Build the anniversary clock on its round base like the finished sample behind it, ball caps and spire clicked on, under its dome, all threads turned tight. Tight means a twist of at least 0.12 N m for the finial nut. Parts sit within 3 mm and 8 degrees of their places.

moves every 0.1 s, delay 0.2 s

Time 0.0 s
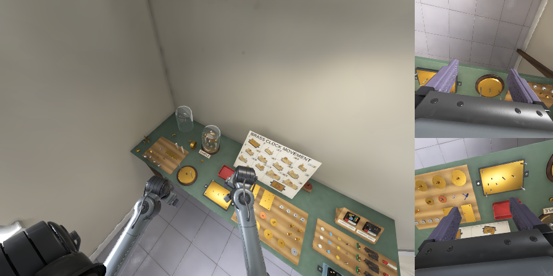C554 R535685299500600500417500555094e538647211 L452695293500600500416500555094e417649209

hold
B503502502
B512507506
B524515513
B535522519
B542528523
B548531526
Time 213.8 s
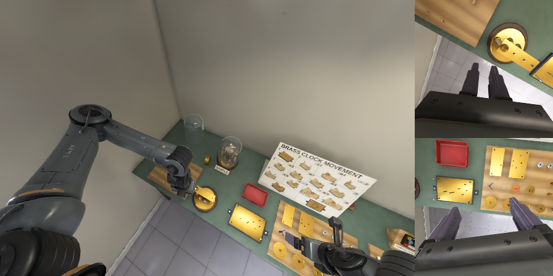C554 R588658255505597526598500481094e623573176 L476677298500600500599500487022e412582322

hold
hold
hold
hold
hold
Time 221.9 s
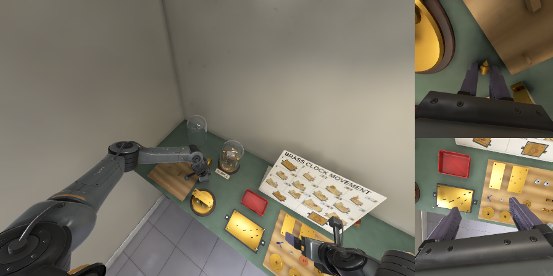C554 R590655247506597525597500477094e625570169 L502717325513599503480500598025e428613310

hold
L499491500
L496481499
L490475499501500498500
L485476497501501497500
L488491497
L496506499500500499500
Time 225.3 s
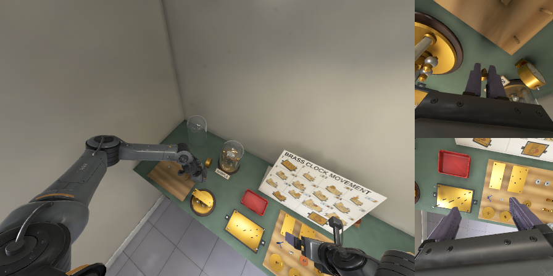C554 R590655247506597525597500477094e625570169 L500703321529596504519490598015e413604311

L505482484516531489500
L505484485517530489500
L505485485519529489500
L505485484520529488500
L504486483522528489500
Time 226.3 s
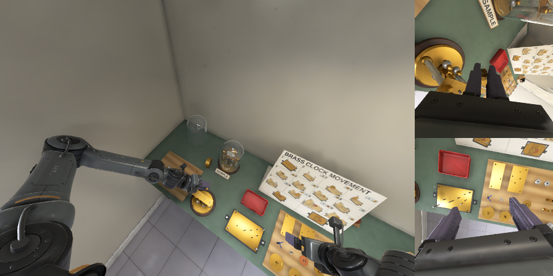C554 R590655247506597525597500477094e625570169 L505685304571570506570428503015e391596304

L504490484529520489500
L503491484530519489500
L503492484531518489500
L503493485532516489500
L504494486533514489500
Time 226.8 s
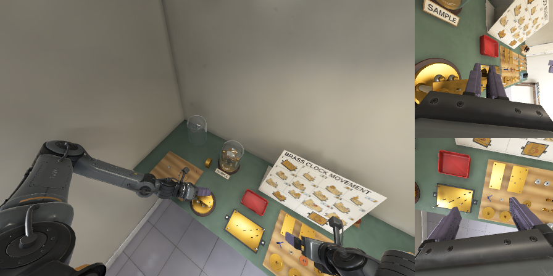C554 R590655247506597525597500477094e625570169 L507679294586550507544432441015e387598300

L503497486533512489500e507514498
L502500488533511490500
L502503490531509490500
L502508493522506493500
L501510497513503496500
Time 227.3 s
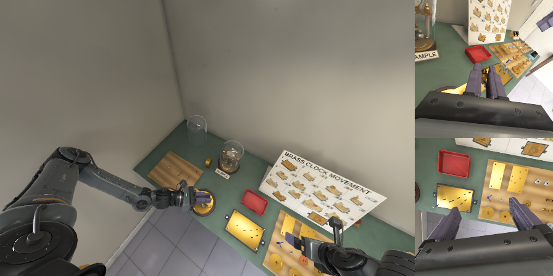C554 R590655247506597525597500477094e625570169 L509676287596527507513477404015e390605298

L500507500506501498500
hold
hold
hold
hold
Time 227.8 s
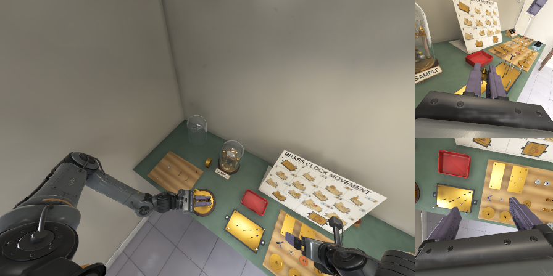C554 R590655247506597525597500477094e625570169 L509680285598518506506499400015e393611296

L501504500
L501507499
L501508499
L500507500
hold
L501501500
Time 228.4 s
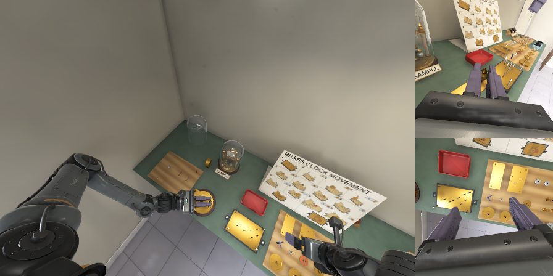C554 R590655247506597525597500477094e625570169 L509683285598518506507499400015e394613296

hold
hold
L501501500500500501510
hold
hold
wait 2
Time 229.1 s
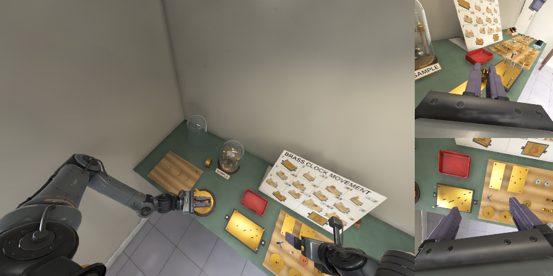C554 R590655247506597525597500477094e625570169 L509683285598518506507499400015e394613296

hold
hold
hold
L492491499499500501500
L485483499497499503500
L488486501488497512500
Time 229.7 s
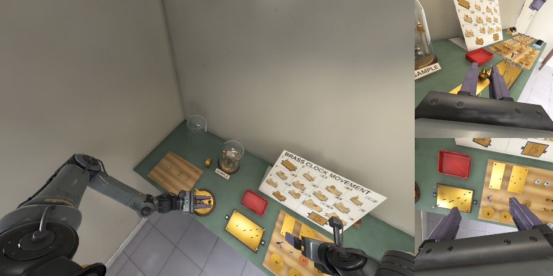C554 R590655247506597525597500477094e625570169 L510683285598519506507499400025e394613296

L497493500480494522500
L503495500477491526500
L503497499477489527503e503477514
L503498500479487526500
L504498501481485526500
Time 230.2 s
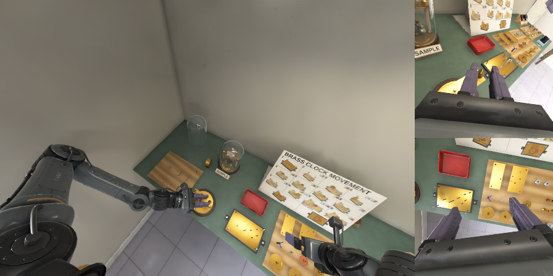C554 R590655247506597525597500477094e625570169 L506678285588547506519477405025e387600299

L504498500483485525500
L503498501486484524500
L502499501487483523500
L503499500489483523500
L503499500490482524500e574492523
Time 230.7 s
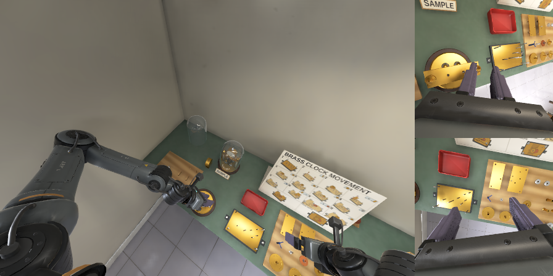C554 R590655247506597525597500477094e625570169 L508676285556583504557465426028e401595310

L502500500492479527500e581487519
L501502500493478528500e584477512
L500506499496482522500e564476506
L498509499498489514500e541484500
L498508498499495507500e521493499
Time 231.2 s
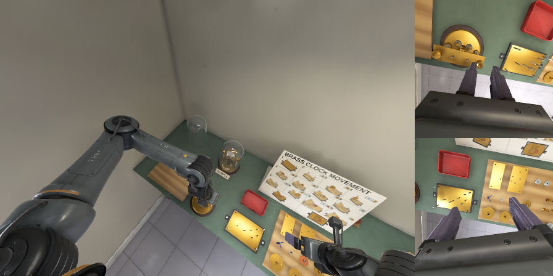C554 R591655247506597525597500477094e625570170 L509676285513599501590488458028e439589320

hold
hold
hold
L499511500e503500499
L498520500e505500499
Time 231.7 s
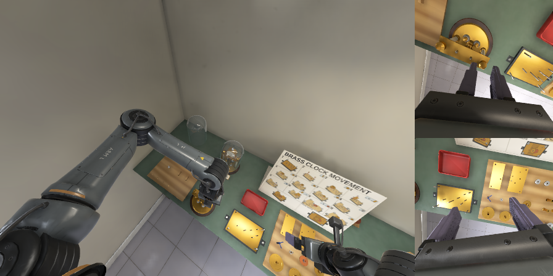C554 R590655247506597525597500477094e625570169 L509678285500600501595500468028e450584320

L499518500e504502499
L500512500500500500472
L500507500
hold
hold
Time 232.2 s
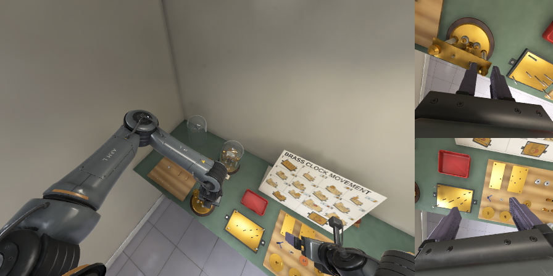C554 R590655247506597525597500477094e625570169 L508685285500600501595500468028e452585320

hold
hold
L500500500500503500500
L500500500500521500500
L500500500500541500500
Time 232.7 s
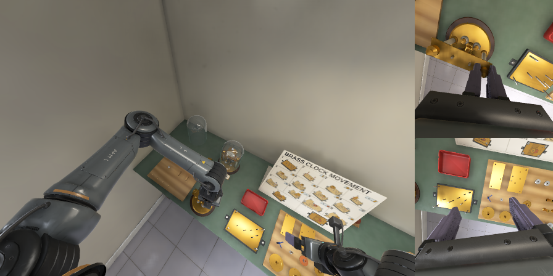C554 R590655247506597525597500477094e625570169 L508686285500600500595500468016e452586320

L500501500500550500500
L500501500500552500500e509487500
L500501500500552500500
L500501500500552500500
L500501500500552500500
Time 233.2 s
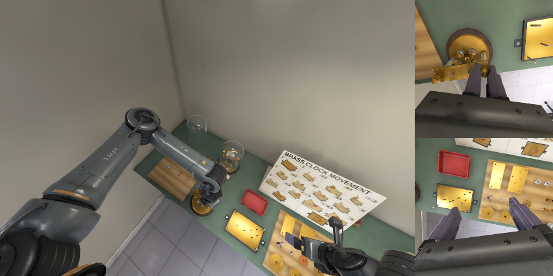C554 R590655247506597525597500477094e625570169 L508686285500600500551500414016e454581320

L500501500500552500500
L500501500500552500500
L500501500500552500500e511486498
L500501500501552500500
L500501501501552500500
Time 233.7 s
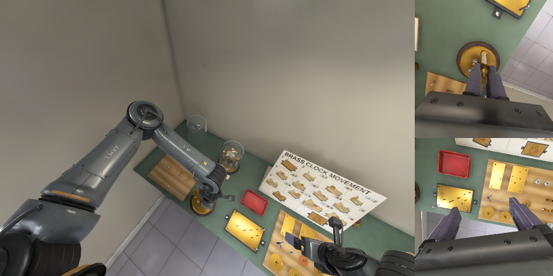C554 R590655247506597525597500477094e625570169 L508686285500600500456500410016e458576320

L500501501500551500500e501498500
L500501501500552500500
L500501501501552500500
L500501501501548500510
L500501501500530500507
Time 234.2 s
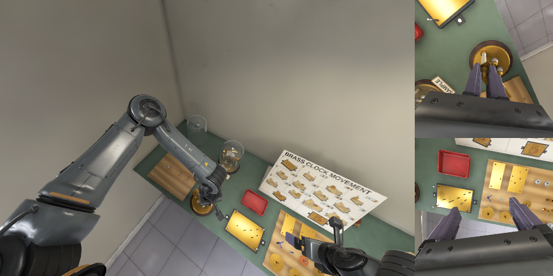C554 R590655247506597525597500477094e625570169 L508686285500600500401500486016e461570319

hold
hold
L501500499501496500500
L501500500500476500500
L500500500500455500500
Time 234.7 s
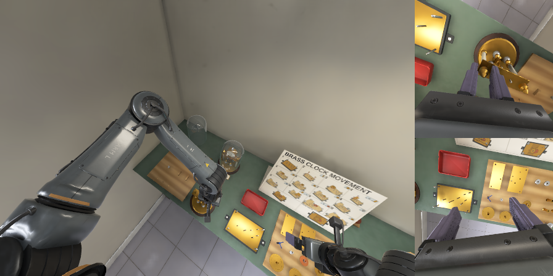C554 R590655247506597525597500477094e625570169 L508686285500600500405500532023e463567318

L499499500500446500500
L500499500500444500500
L500499500500444500500
L500499500500444500500
L500500500500443500500
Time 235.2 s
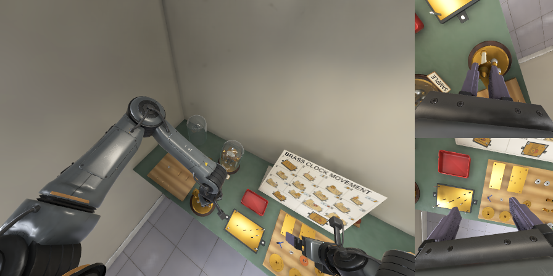C554 R590655247506597525597500477094e625570169 L508686285500600500410500457023e459573320

L500500500500444500500e493511500
L500500500500444500500
L501500500500443500500
L500501500500443500500
L500500500500444500500e495510499
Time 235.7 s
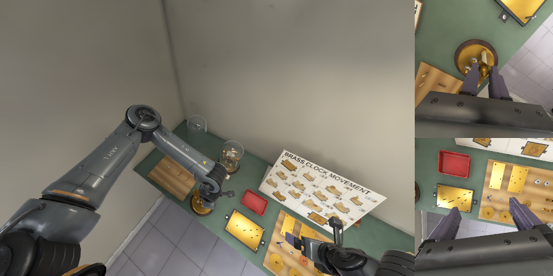C554 R590655247506597525597500477094e625570169 L508686285500600500494500400023e454580320

L500500500500444500500
L500500500500444500500
L500500499500444500500
L500500500500444500500e497508498
L500500500500444500500e502498500
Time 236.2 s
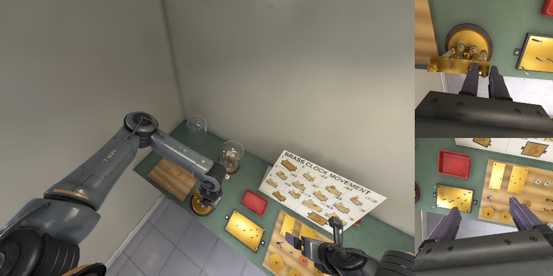C554 R590655247506597525597500477094e625570169 L508686285500600500585500447023e450587319

L500500500500443500500
L500500500500443500500e500503499
L500500500500444501500e504497500
L501500500500444500500
L500500500500443500500e499499501
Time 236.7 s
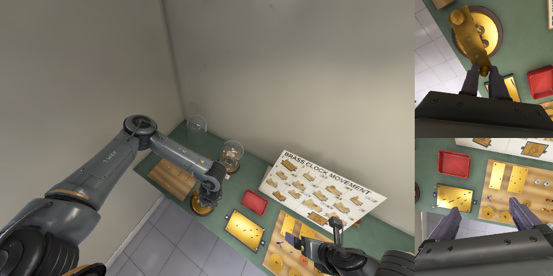C554 R590655247506597525597500477094e625570169 L508686285500600500587500549023e449589319

L499501500499443500500e501496501
L501500501500444500500
L500500500500444500500e500500500
L499500499500444500500e502497500
L500499500500444500500
